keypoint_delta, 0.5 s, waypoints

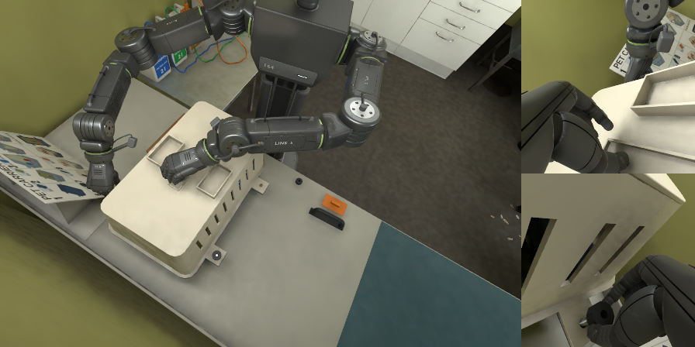R -330 730 283, -1 100 -1, 1 -1 -100, 12, tips 13 22 104, 13 54 105, 5 38 53, -9 36 47, -18 35 43. L -142 605 287, -29 95 -9, 90 30 30, 15, tips 12 -21 105, 13 -61 105, 5 -36 62, -8 -34 55, -18 -32 50. Base. Camera 903, 11 89 45, 99 -12 0

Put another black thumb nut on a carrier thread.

R499518499501500489501500512t502515495i502487496m500500500r500500500l500500500 L498512499518506505482494493t503520501i500501500m500500499r500500500l500500499 B500500500
